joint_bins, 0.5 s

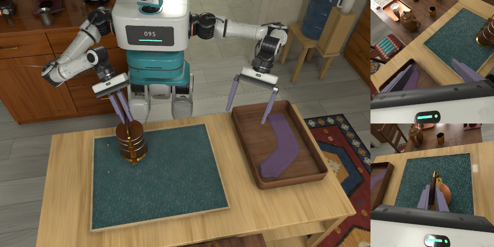R joints 66 33 -48 118 -119 90 63, 508 -55 225, 50 40 -77, 21 -92 -34, 17. L joints 68 84 -44 108 -84 78 -1, 491 395 262, 53 -24 -82, -42 -91 -1, 128. Torso joints 330. Base. Camera 1241 199 1086, -64 -3 -77, -5 100 0

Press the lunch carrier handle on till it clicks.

123 130 126 130 124 124 128 0 128 127 128 128 128 128 128 255 128 128 128 128
